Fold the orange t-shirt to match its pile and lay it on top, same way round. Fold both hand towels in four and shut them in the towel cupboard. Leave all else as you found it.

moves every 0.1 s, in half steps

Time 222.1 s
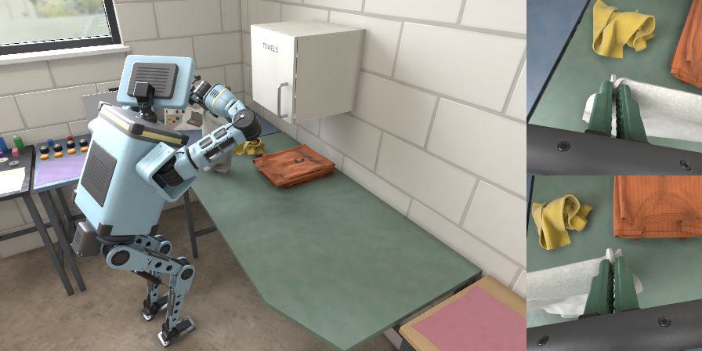C531 R458655633546579540565501424004e482627553 L423655674547579539565500424007e341638699

hold
hold
hold
hold
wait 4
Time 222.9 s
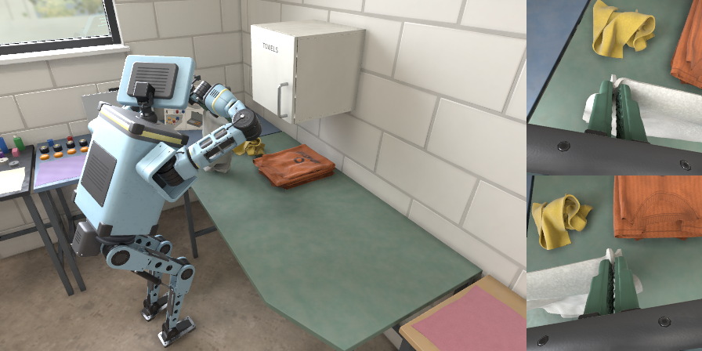C531 R458655633546579540565501424004e482627553 L423655674547579539565500424007e341638699

R502496500 L500496502
R500484498e504504507 L498484500e508500500
R500470498e505498511 L498468500e512492499
R500460500502500498500e500482508 L498456502502500500500e507478496
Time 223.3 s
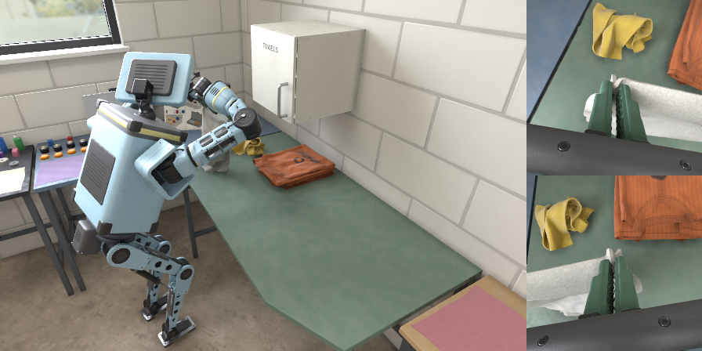C531 R458650633546579540565501424004e482626554 L422650674547579539565500424007e342637699

R500450500e497474507 L498448502e507472494
R500446498e495470505 L498446502e507466492
R500448498500502500500e494464501 L500448502502498500500e502462491
R500456500e494464499 L498456502e498462492
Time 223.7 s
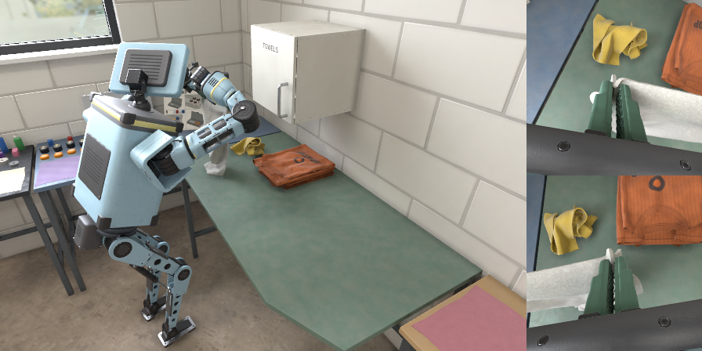C531 R458638632547578541565501424004e481619554 L422638674547578540565500424007e343629697

R500456500e493460495 L498454502e496458493
R500456500e490462494 L498456502e494460489
R502458498500500498500e490464494 L498458500e494462489
R502460498e490462490 L498458500500500500500e491460488
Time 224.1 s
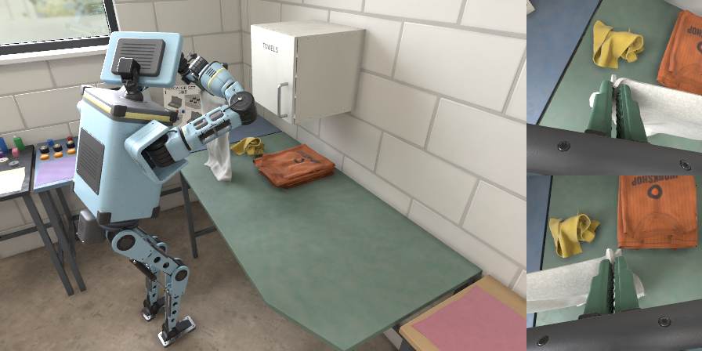C531 R457627632548578541565500424004e479610553 L422627673548578540565500424007e342620695

R500460500e487460488 L500458502e489458486
R500466500e485466489 L501464504e489464486
R502468502e483468489 L501466504e488466482
R502470502e481468486 L501470504e485466479
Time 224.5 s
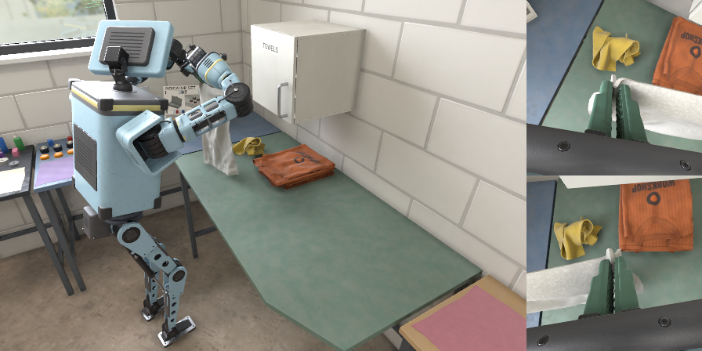C531 R457618632548578541565500424004e476601551 L422618673548578540565500424007e339611691

R505484503498500502500e478476484 L501484506e483472477
R507502505497500503500e486494491 L504502509499500504500e488490484
R508514507497500503500e496510501 L506514509497500505500e501506494
hold
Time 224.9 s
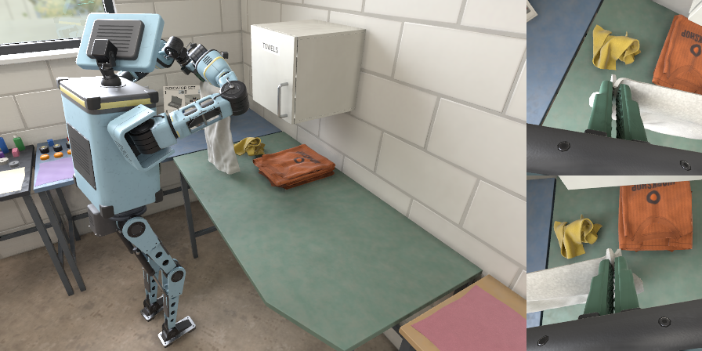C531 R458618633546579540565501424004e472599549 L423618674546580539565500424007e337607688

R502504502
hold
L496496501
hold
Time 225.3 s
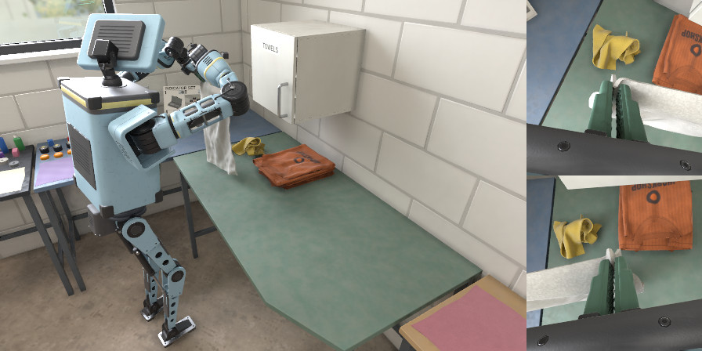C531 R458618633546579540565501424004e473599549 L423618674547579539565500424007e337608688

hold
E488500
E462500
E429500
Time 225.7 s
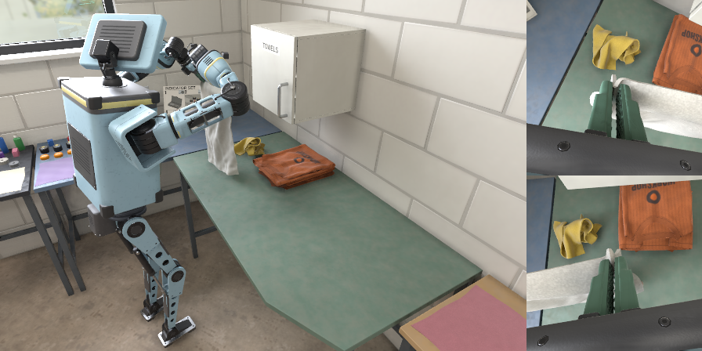C531 R458618633546579540565501424004e473599549 L423618674547579539565500424007e337608688

E402500
E393500
E404500
E434500
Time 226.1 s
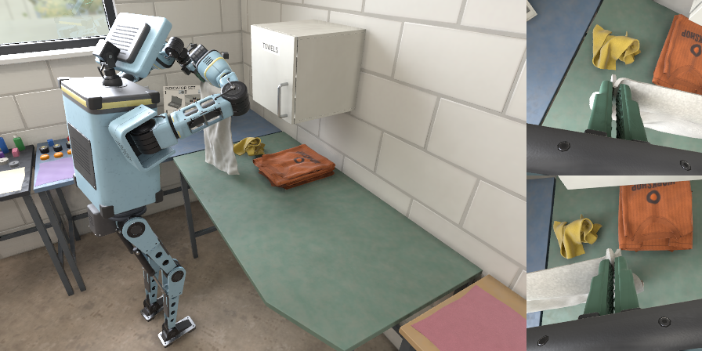C531 R458618633546579540565501424004e473599549 L423618674547579539565500424007e337608688

hold
hold
hold
hold
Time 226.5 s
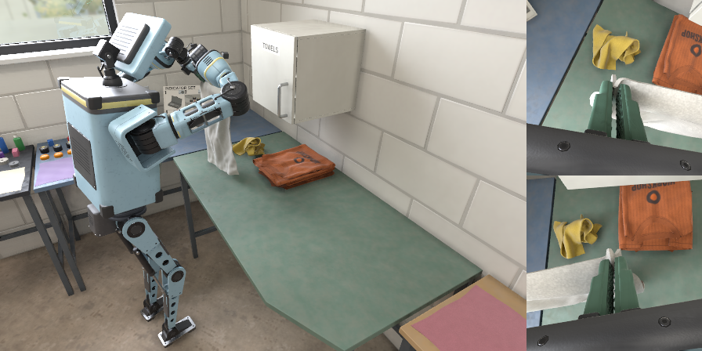C531 R458618633546579540565501424004e473599549 L423618674547579539565500424007e337608688

hold
hold
hold
hold
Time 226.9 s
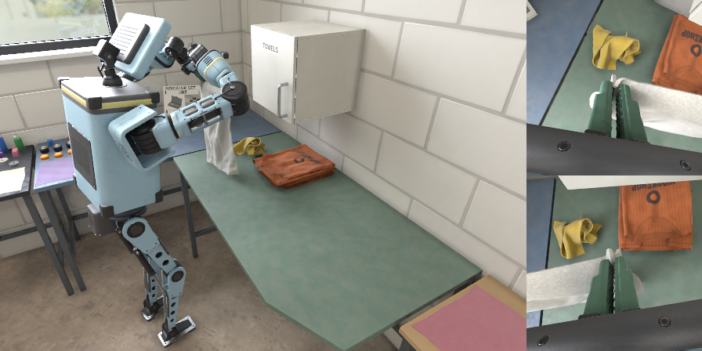C531 R458618633546579540565501424004e473599549 L423618674547579539565500424007e337608688

hold
hold
R507476504508498491500 L503474506510496493500
R514450508515498481500 L509450508518496481500
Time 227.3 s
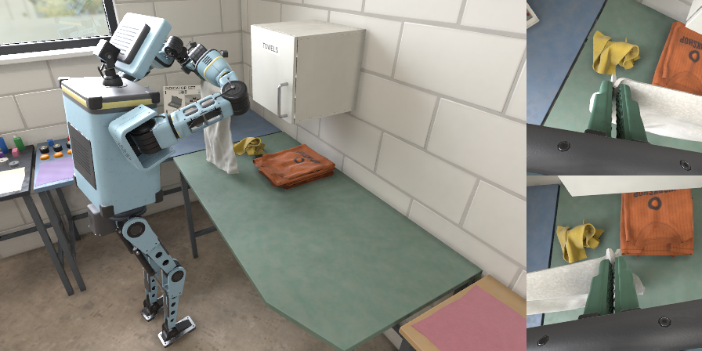C531 R459614634549575544566501425004e473599549 L423614675549575543566500425007e337607688

R516438507519496477500 L511438505521496478500
R516440509519496477500 L510440507521494478500
R517440511520496475500 L510438507523494478500
R516442509519498477500 L510444507522496480500
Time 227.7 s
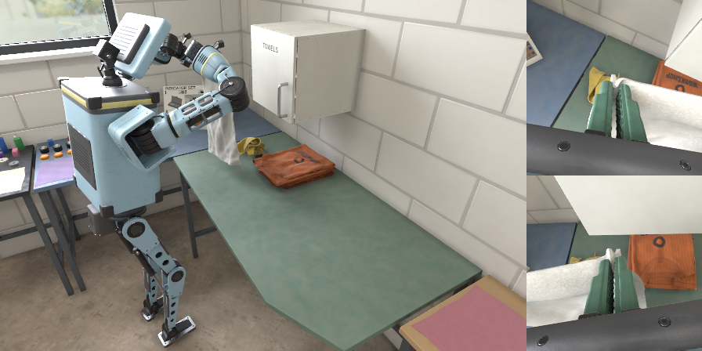C531 R463601635560559555568500427004e472594546 L426601675559558555568501427007e337602687

R510464504512498487500 L506464505512498487500
L502488504504498496500
R501500501
L500500503
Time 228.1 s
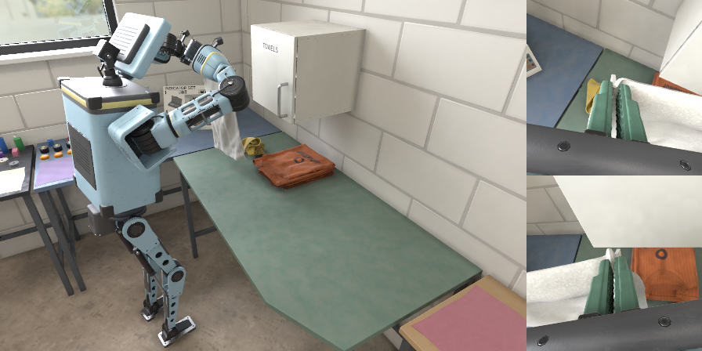C531 R463598636561554558568500427004e472593544 L426598675561554558569500427007e337601687

hold
hold
hold
hold
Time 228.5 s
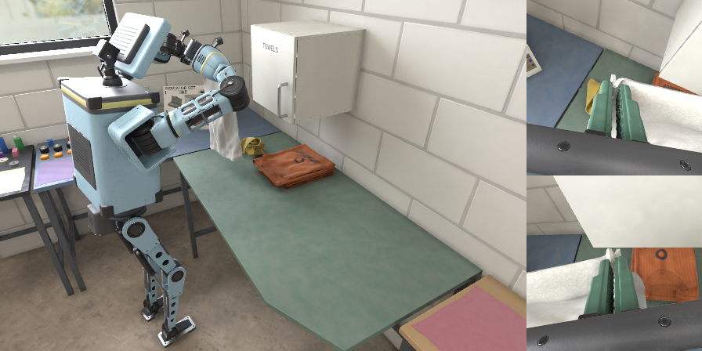C531 R463598636561554558568500427004e472593545 L426598675561554558569500427007e337601687

hold
hold
hold
hold
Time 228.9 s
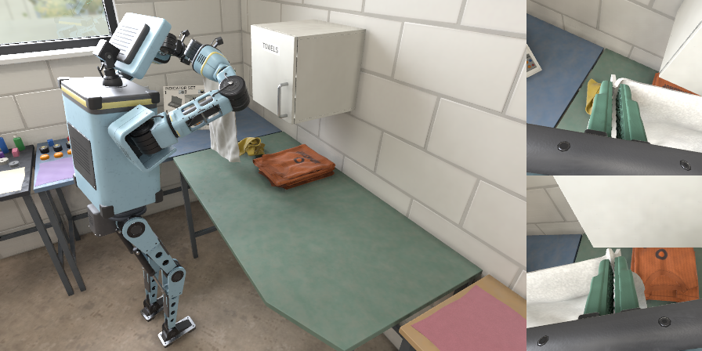C531 R463598636561554558568500427004e472593545 L426598675561554558569500427007e337601687

hold
hold
hold
hold
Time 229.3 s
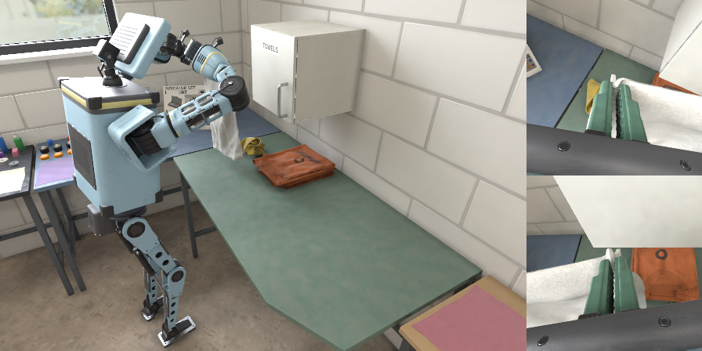C531 R463598636561554558568500427004e472593545 L426598675561554558569500427007e337601687

hold
hold
hold
hold
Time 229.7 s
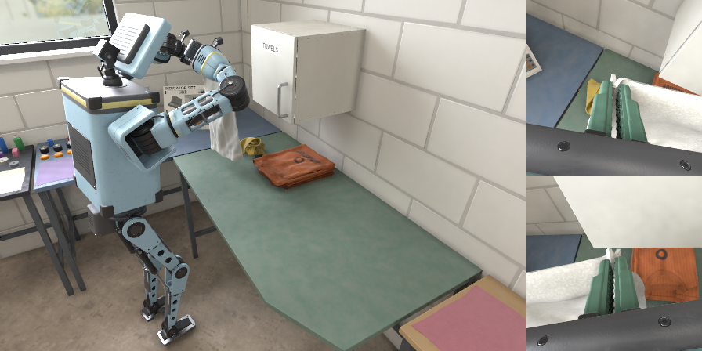C531 R463598636561554558568500427004e472593545 L426598675561554558569500427007e337601687

hold
B500497499
B499494498
B499491497
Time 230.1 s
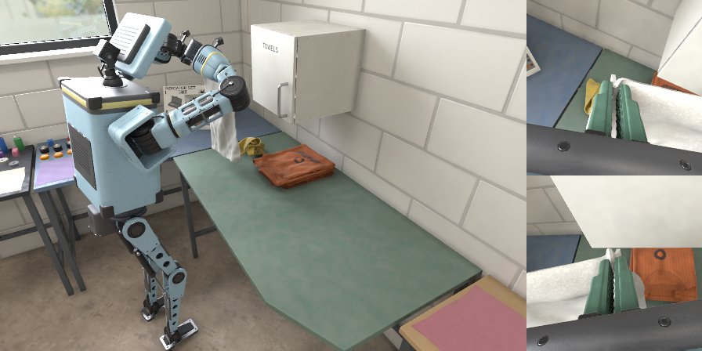C531 R464598634561554557568500427004e473593543 L428598674561554557568500427007e338601686

B499488497
B499485496
B499483495
B498481494
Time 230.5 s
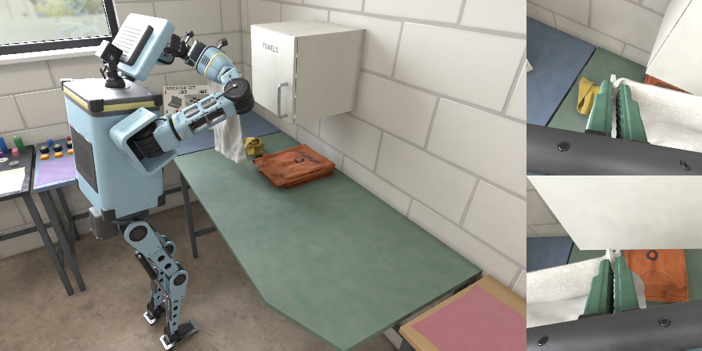C531 R470598627562554556567500426004e477593537 L434598668562554557567500426007e344601681

B498478493
B498475492
B497473491
B497471491
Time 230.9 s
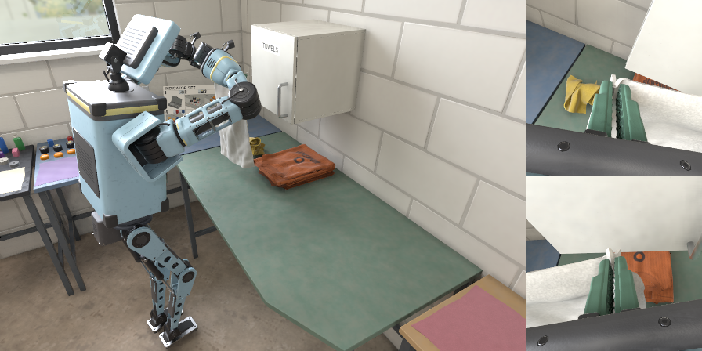C531 R477598617563554555566500424004e483593525 L442598658563554555566500425007e353601673

B497469491
B497468490
B497466489
B497465489
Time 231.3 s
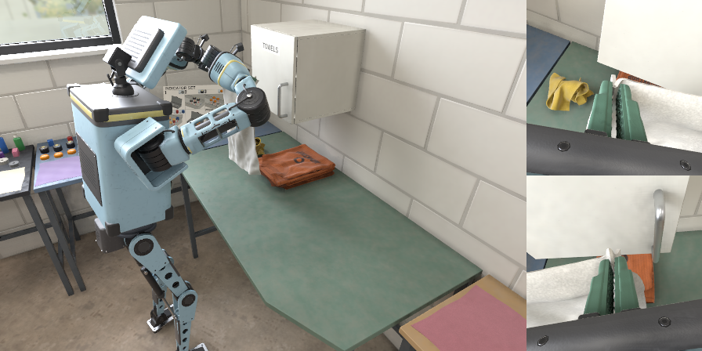C531 R489598600565554553563500422004e490593510 L455598642565554553563500422007e366601661

B496464489
B496463488
B496462488
B496461488
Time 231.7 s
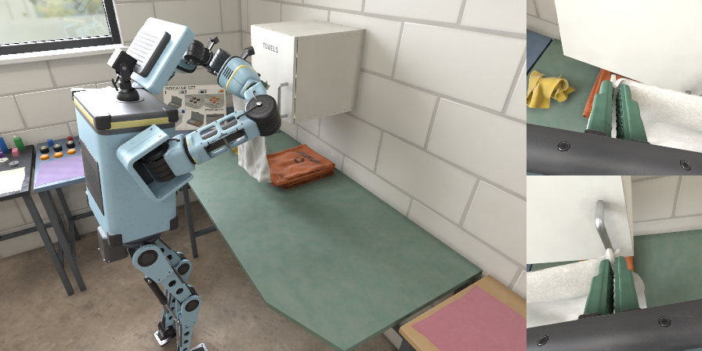C531 R500598582567554551560500420004e498593492 L468598625567554551560500420007e379601648

B497461488
B497461488
B496461488
B496461488
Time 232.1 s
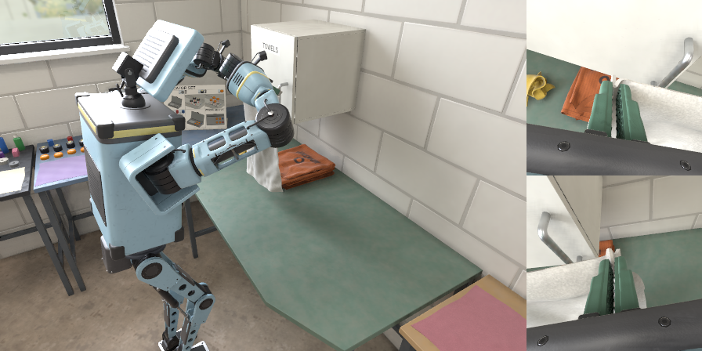C531 R512598562569554548557500418004e506593473 L481598607569554548557500418007e393601633

B496462488
B496463488
B497464489
B497465489
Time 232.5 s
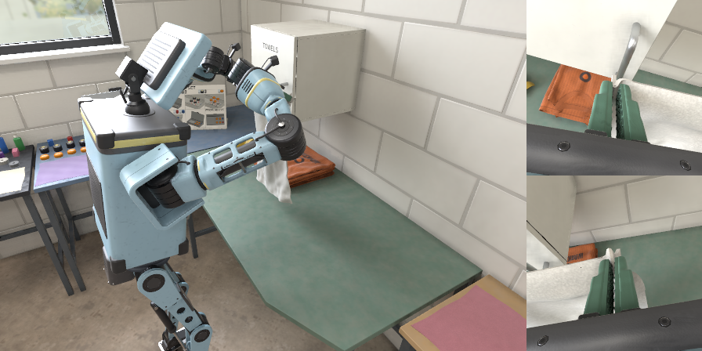C531 R520598546570554546555500416004e513593454 L491598591570554546555500416007e405601618

B497466489
B497468490
B497470491
B497471491
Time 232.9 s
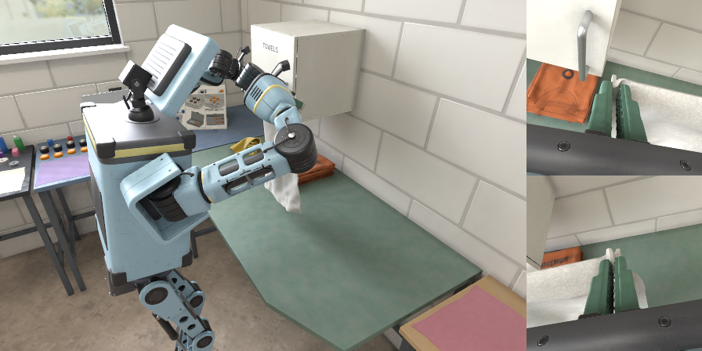C531 R529598527572554544552500414004e518593438 L502598574572554544552500414007e416601605

B497474492
B498476493
B498478493
B498481494
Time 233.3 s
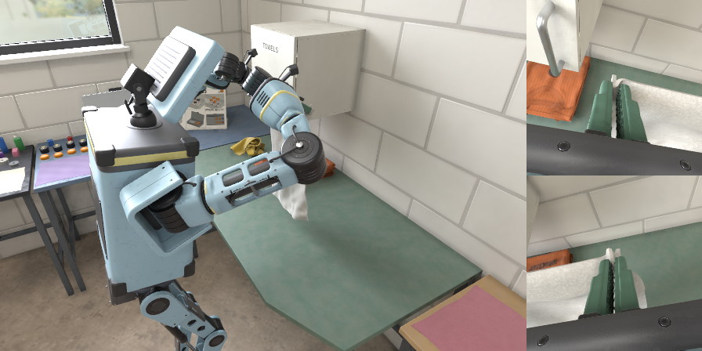C531 R535598515573554542550500413004e522593425 L508598562573554542550500413007e424601595

B499484495
B499486496
B499489496
B499492497
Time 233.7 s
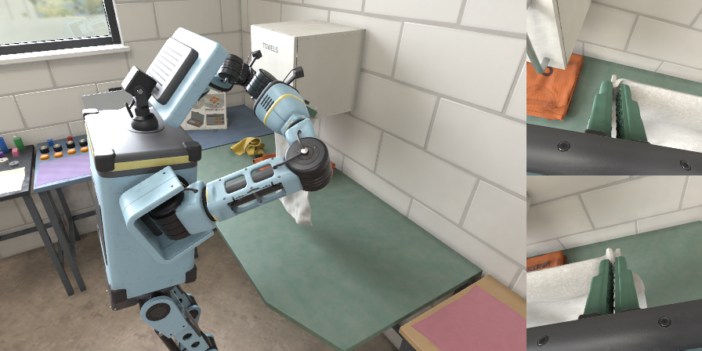C531 R538598508573554541549500413004e524593418 L512598556573554541549500413007e428601589

B500495498
hold
hold
hold
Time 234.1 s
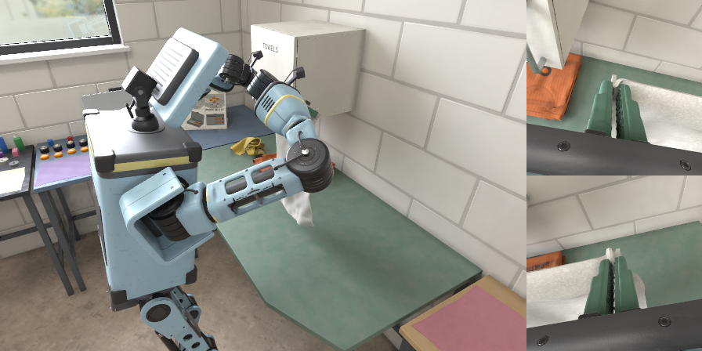C531 R538598508573554541549500413004e524593417 L512598555573554541548500413007e429601588

hold
hold
hold
hold
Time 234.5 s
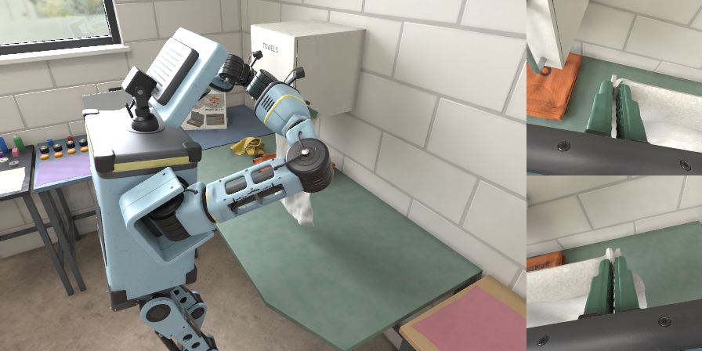C531 R538598507573554541549500413004e524593417 L512598555574554541548500412007e429601588

hold
R500500500500500500500 L500500500500500500500
hold
hold
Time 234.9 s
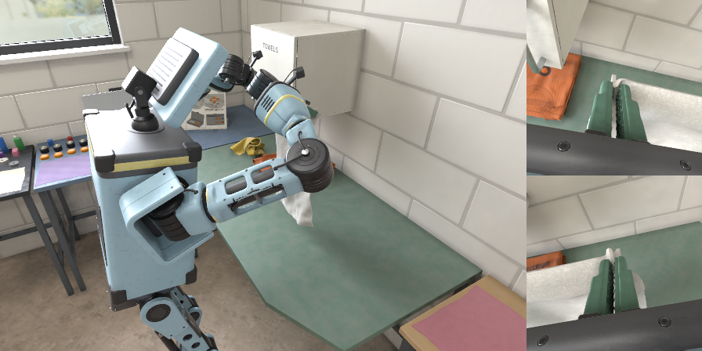C531 R538598507573554541549500413004e524593417 L512598555574554541548500412007e429601588

hold
hold
hold
hold
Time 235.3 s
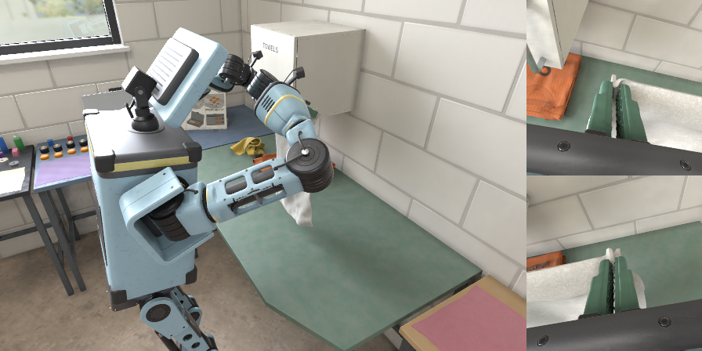C531 R538598508573554541549500413004e524593417 L512598555574554541548500412007e429601588

hold
hold
hold
hold
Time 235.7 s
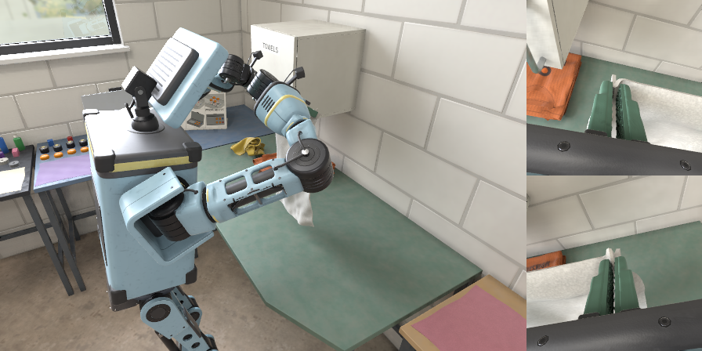C531 R538598508573554541549500413004e524593417 L512598555574554541548500412007e429601588

hold
hold
hold
hold
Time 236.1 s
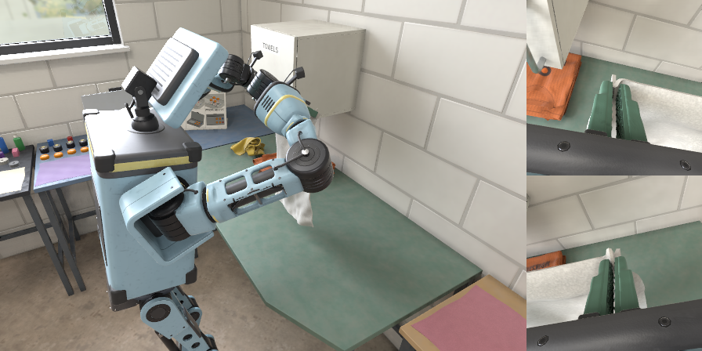C531 R538598508573554541549500413004e524593417 L512598555574554541548500412007e429601588

hold
hold
R517502502 L516502504
R536506506 L535506508
R545508506 L544510508
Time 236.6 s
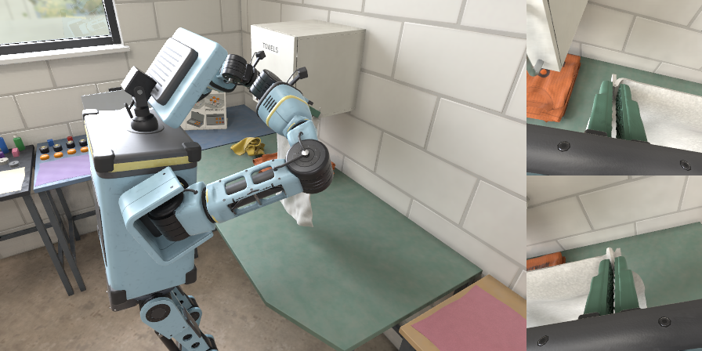C531 R541598508573554541549500413004e525594416 L516598556573554541548500412007e431601587

R545508505 L542508507
R543508505 L539506508
R542506507 L539506508
R543506505 L541506509
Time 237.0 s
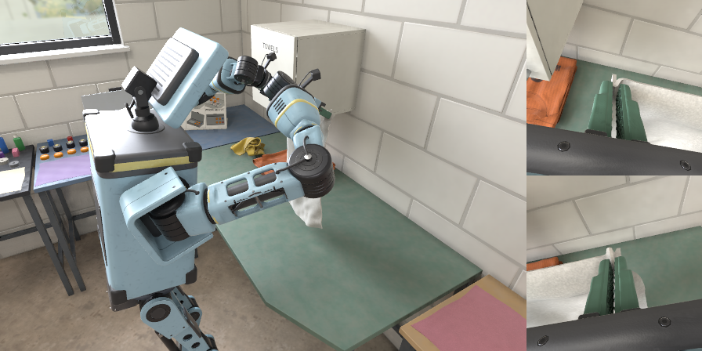C531 R551600510573554541549500413004e526597416 L525600557573554541548500412007e435603584

R545508506499502497500 L541506509
R545508506 L542508507
R543508505500502500500 L541508509
R542510507 L539512512
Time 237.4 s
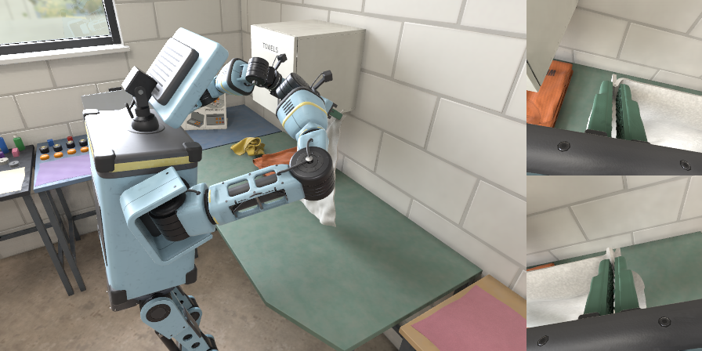C531 R559601512573554541549500413004e526599417 L533601559573555541548500412007e439603581

R540516511 L536516513
R539518512 L535516515
R539518512 L537516516
R539518512 L537516516
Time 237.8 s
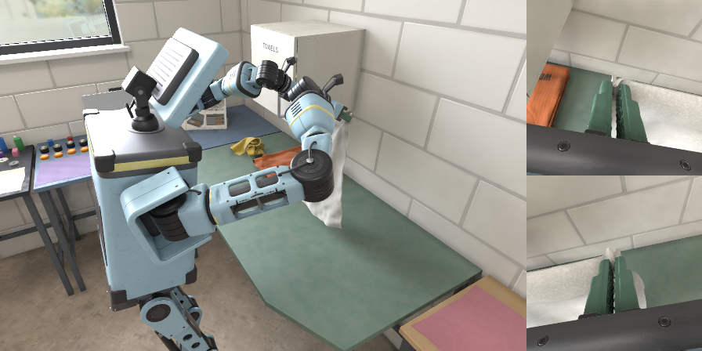C531 R568605515573554541549501413004e527602419 L542605562573554540548500412007e442605579

R539518512 L537518516
R539518512 L537518516
R535518510 L533518514
R517522502 L515520506
